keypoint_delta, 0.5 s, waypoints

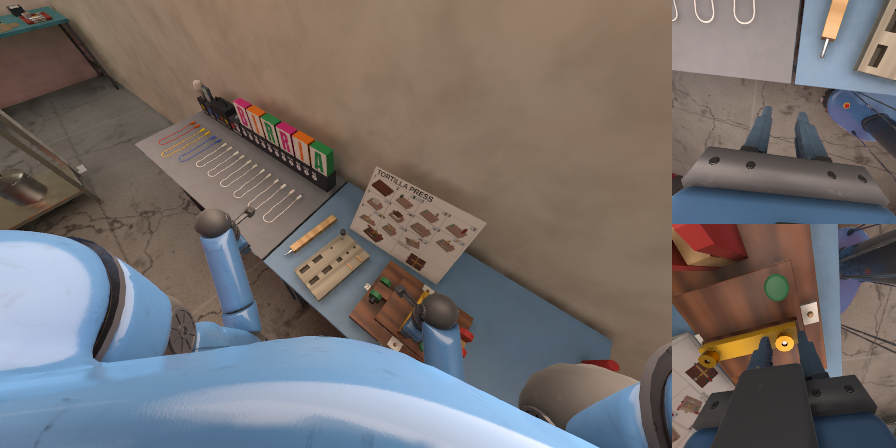R 224 738 102, 0 100 0, -71 0 -71, 38. L -314 675 344, -8 97 22, 69 21 -69, 34. Base. Camera 870, 0 84 54, 100 0 0

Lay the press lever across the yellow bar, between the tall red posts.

R591456544506488540551505514 L628549614517500463501509484 B500500500
